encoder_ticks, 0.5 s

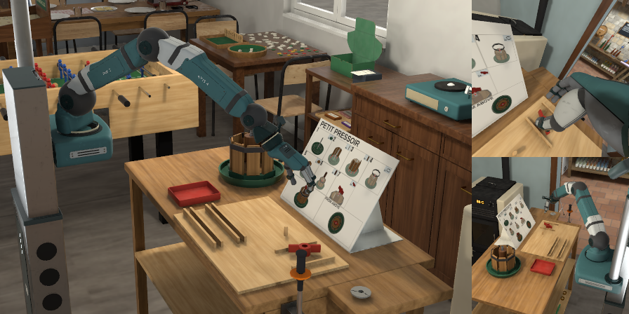R joints 49 49 76 14 30, 564 -529 1065, 31 10 -94, 30 -95 0, 47, tips 15 16 124, 21 78 125, 4 78 125. Torso joints 755. Base. Camera -367 -2143 1882, 38 85 -37, 91 -41 0
2602,2611,2910,2208,2391,47,15,16,124,21,78,125,4,78,125,755,0,0,2048

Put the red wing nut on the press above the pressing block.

2641,2772,2794,2149,2423,47,15,15,124,21,78,125,4,78,125,755,0,0,2048
